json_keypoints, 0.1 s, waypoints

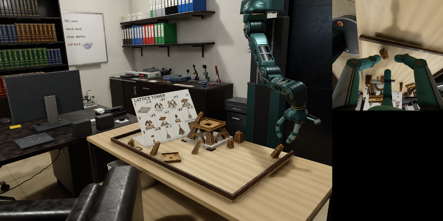R 371 352 131, 13 -24 -96, 95 -25 19, 39, tips 0 -28 153, 24 14 153, -24 14 152. Base. Camera 1535 806 594, -64 -72 -26, -74 68 -4
{"arm": {"points": [355.3, 379.9, 246.6, 343.4, 358.9, 125.4, 398.9, 344.2, 136.6], "thumb": [0.0, -27.7, 152.8], "index": [23.8, 13.7, 152.9], "middle": [-23.9, 13.8, 152.4]}, "base": [0.0, 0.0, 0.000]}

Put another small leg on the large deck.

{"arm": {"points": [352.5, 373.2, 228.8, 339.7, 352.0, 107.7, 396.5, 340.6, 118.0], "thumb": [0.0, -26.9, 152.8], "index": [23.8, 13.9, 152.9], "middle": [-23.0, 13.6, 152.3]}, "base": [0.1, 0.0, 0.000]}
